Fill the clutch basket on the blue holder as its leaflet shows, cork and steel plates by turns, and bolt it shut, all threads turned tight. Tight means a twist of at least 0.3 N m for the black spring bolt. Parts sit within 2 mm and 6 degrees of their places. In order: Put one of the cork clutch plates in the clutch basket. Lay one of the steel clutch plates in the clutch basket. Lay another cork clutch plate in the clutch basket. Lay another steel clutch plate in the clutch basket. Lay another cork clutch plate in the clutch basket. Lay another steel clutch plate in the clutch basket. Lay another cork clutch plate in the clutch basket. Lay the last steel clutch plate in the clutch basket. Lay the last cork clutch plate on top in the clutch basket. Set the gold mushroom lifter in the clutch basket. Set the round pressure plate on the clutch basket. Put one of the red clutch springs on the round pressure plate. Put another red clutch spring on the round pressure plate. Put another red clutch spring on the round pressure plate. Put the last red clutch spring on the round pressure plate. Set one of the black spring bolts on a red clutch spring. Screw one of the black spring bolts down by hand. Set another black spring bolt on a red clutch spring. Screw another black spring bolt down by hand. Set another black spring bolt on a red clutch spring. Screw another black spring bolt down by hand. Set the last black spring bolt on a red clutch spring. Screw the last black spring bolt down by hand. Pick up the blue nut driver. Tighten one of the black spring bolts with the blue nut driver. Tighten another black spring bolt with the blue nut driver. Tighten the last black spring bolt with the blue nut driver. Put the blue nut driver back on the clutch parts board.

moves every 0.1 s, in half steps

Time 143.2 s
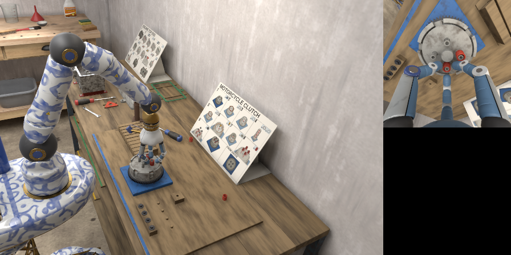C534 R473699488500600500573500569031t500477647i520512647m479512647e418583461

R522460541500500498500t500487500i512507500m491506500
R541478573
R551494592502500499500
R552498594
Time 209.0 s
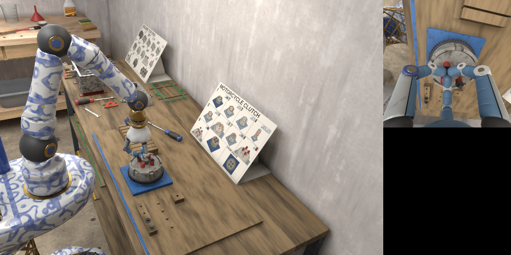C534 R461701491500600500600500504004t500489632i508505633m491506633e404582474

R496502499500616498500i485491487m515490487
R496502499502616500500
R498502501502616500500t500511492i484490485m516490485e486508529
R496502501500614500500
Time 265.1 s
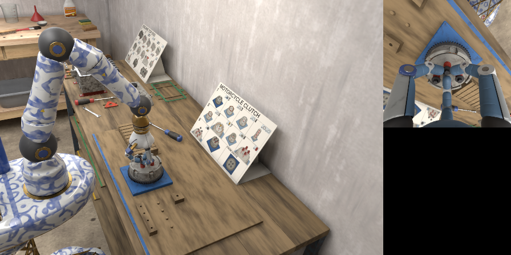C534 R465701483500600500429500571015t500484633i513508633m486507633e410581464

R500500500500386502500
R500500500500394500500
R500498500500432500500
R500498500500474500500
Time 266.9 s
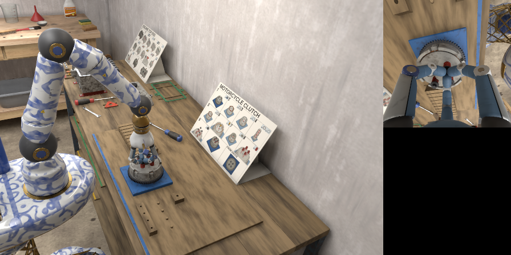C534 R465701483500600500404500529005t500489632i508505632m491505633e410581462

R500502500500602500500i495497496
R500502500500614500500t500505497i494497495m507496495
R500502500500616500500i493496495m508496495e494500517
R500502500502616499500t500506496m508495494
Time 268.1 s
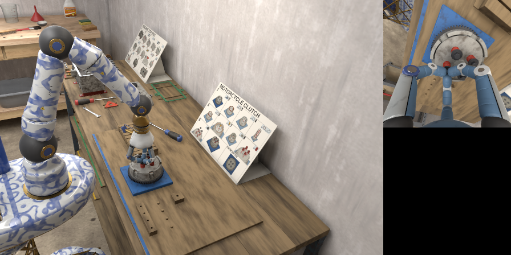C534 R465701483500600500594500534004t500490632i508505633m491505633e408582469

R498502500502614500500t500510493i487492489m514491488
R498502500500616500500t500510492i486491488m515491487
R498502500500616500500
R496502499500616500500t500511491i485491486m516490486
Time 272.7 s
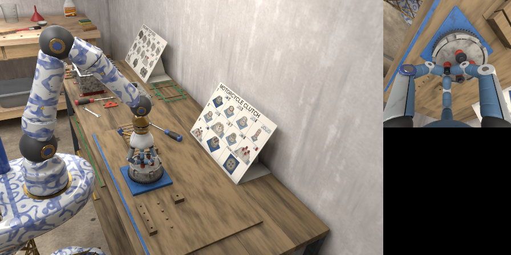C534 R465702483500600499570500571015t500485633i513507633m486507633e408582469

R500500500500386500500
R500500500500386502500
R500500500500386502500
R500500500500386500500
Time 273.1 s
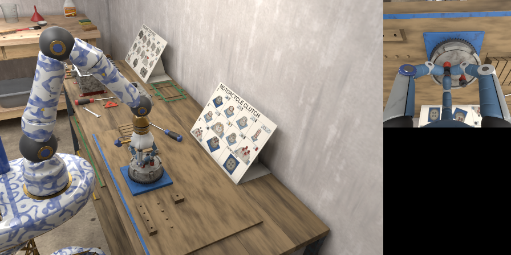C534 R465701483500600500495500600015t500485633i513507633m486507633e409582466

R500500500498386500500
R500500500498386500500
R500498500500384500500
R500498500500384500500
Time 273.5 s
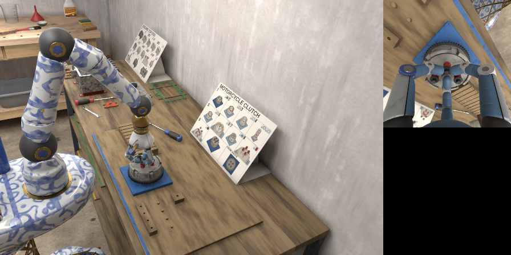C534 R465701483500600500422500563015t500485633i513507633m486507633e410581464

R500500500498386500500
R500500500498412500500
R500500500500456500500
hold
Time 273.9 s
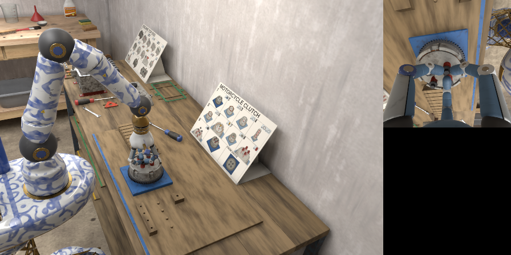C534 R465701483500600500401500517015t500485633i513507633m486507633e410581462

R500500500500498500500
hold
hold
Rt500505500i496498500m505498500
hold
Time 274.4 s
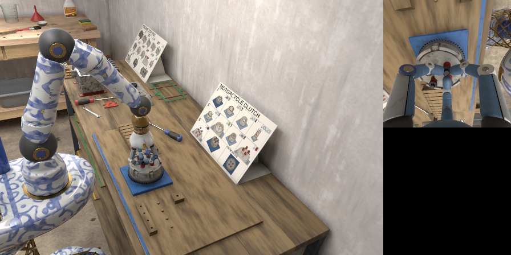C534 R465702483500600500401500516014t500485633i513507633m487507633e410581462

Rt500505500i496498500m505498500
Rt500500499i495498500m505497500
Rt500499500i496498500m502498500
Rt500500499i500500499m501499499
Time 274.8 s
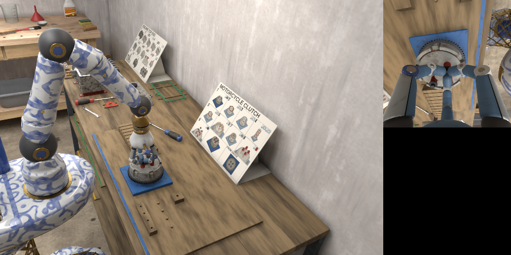C534 R465701483500600500401501516005t500488632i509505633m491505634e410581462

Rt500504498i496498496m505497495
hold
R500500500500526500500
R500500500502570500500t500504498m505497497
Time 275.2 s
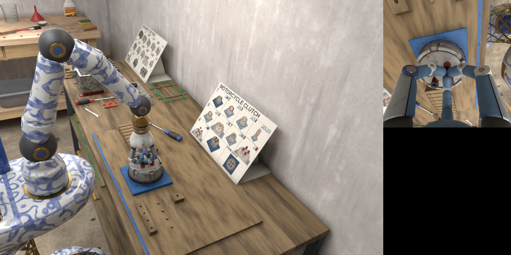C534 R465701483500600500404501530005t500489632i509505632m492505632e410581462

R500500500502602500500i495497497
R500500498500612500500t500505497i494497496m506496496e496500517
R500500498500614500500i493496496m507496495
R500502500500616500500t500506496i493495495m508495494
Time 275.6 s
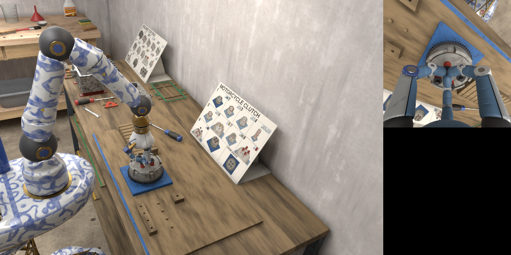C534 R465701483500600500456500590004t500489632i508505632m491505633e410581465

R499502498502616500500i492495494
R499502498502614500500t500507496m509494493
R498502500500614500500t500507495i491494493m510494492
R498502500500614500500
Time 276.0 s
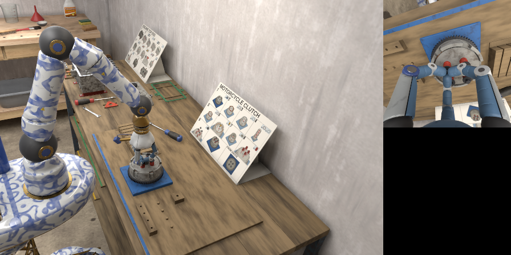C534 R465701483500600500537500593004t500489632i508505632m491505633e409582467

R498502500500616500500t500508495i489493492m512493491
R498502500502616500500
R498502500502614500500t500509494i488492491m513492490
R498502500500614500500t500510493i488492490m514492489e490504522
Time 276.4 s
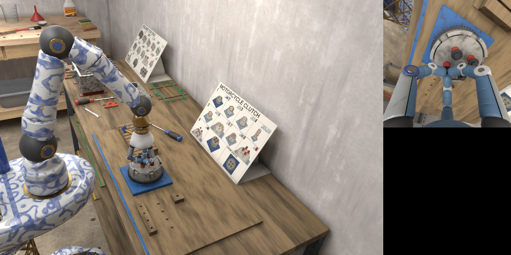C534 R465701483500600500594500534004t500490632i508505633m491506633e408582469

R498502500500614500500i487492489m514491488
R498502500500614500500t500511492i486491488m515491487
R498502500500614500500
R496502499500616500500t500512491i485490487m516490486
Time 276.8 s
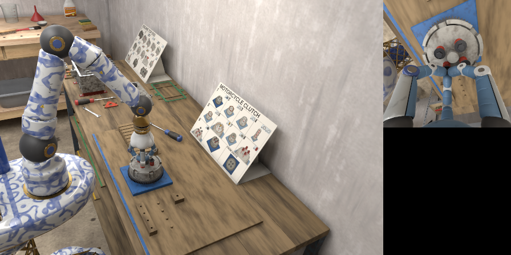C534 R465701483500600500588500453004t500490632i508506633m491506633e406583474

R496502499500616498500
R496502499500614500500t500512490i484490485m517489484e488508532
R496502499502614500500
R496502499500614500500t500513489i482489484m518489483
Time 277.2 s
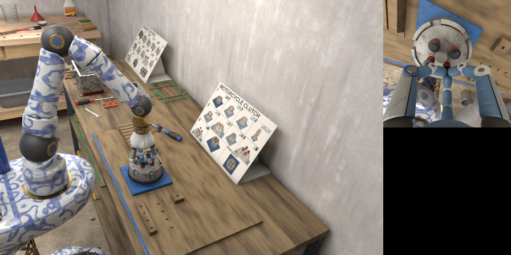C534 R465701483500600500524500403004t500490632i508505633m492506633e404584480

R496502499500614500500
R496502501500614500500t500515488i481489482m519488482e486518548
R496502501500616500500
R496502501500616500500t500516487i480488481m520488480
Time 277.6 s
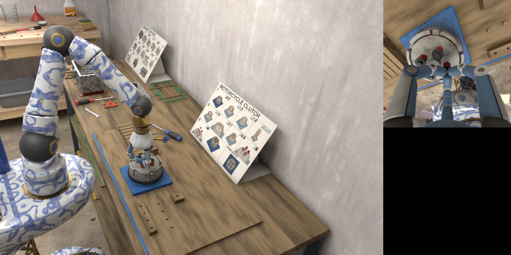C534 R465701483500600500444500417004t500490632i508505633m492506633e402588489

R496502499500614500500
R496502499500614500500
R496504501500614500500
R496504501500614500500
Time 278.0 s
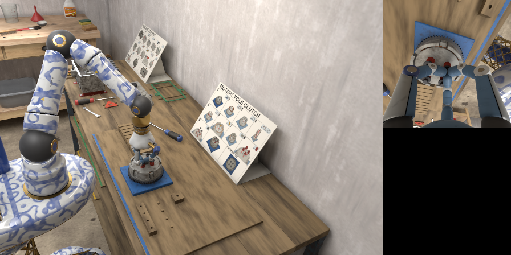C534 R465701483501600500403501476004t500490632i508505633m492505633e399594500

R496502501500590500500
R496502501500546502500
hold
hold
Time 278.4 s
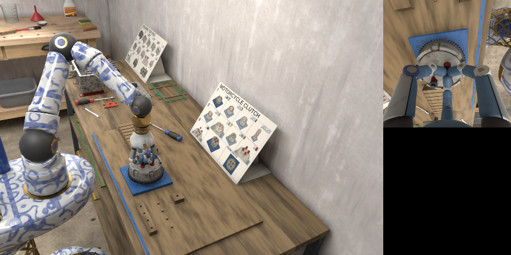C534 R465701483500600500401500517004t500490633i508505633m492505633e398599506

Rt500513490i484491486m516491486
Rt500505497i494497496m506497496
Rt500499500i501500500m499500500
Rt500498500i501501500m499501500
Rt500498500i502502500m498502500
R498502500t500497500i503502500m497502500
Rt500494500i506503500m494503500
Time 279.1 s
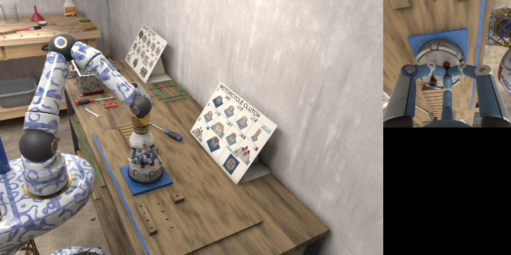C534 R465702483500600500401500517008t500487632i510506633m490506633e398599506

Rt500489501i508504500m492504500
Rt500492500
Rt500496500
Rt500500499m497502500
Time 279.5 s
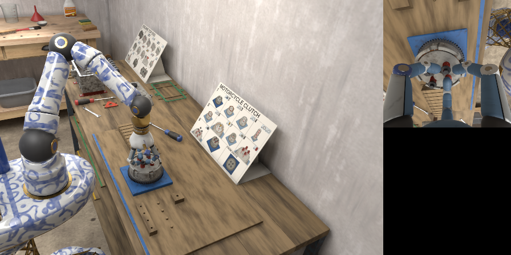C534 R465702483500600500401500517025t500478633i517510633m483510632e398599506

Rt500501500m497501500
R500498500
R500486500e488510513
R500474500e482516520
R500464500m501500500e480510513
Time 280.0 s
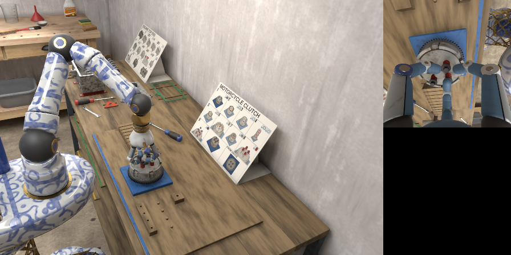C534 R465700483500600500401500517027t500479633i518510633m481511632e396601508

R500462498e481506510
R500474498
hold
hold
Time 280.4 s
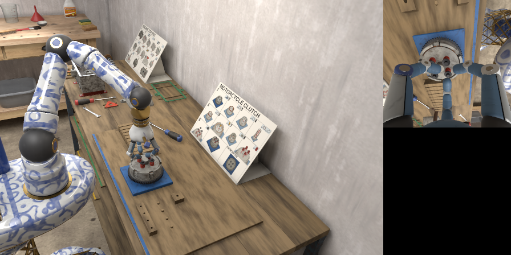C534 R465694483500600500401500516026t500479633i518510633m482511632e394601509

R500500500
Ri501500500m500500501
Rt500493506i507504506m494504506
Rt500476514i523513515m478513515
Rt500457515i538522515m462522515
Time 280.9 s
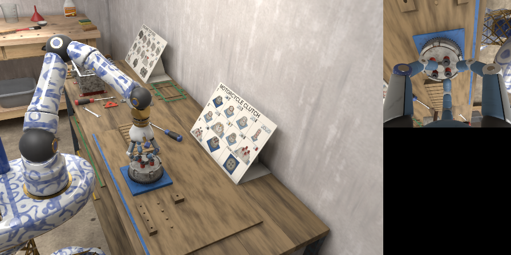C534 R465694483500600500401500516054t500465643i530517643m470517643e394601509

Rt500452509i545526508m455526508
Rt500463501i531518501m468518501
Rt500478497i519511497m481511497
Rm492504498
